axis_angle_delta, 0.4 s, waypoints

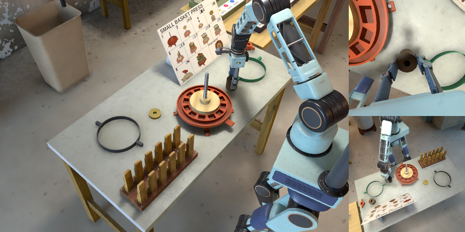R 433 -334 67, 0 -1 -100, 55 -83 1, 52. Base. Camera 77 817 1176, 33 -56 -76, -87 -50 -1

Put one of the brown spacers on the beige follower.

position: 0.4 1.7 10.6; rotation: 0.59 0.62 -0.52 0.2; gripper: 4.2
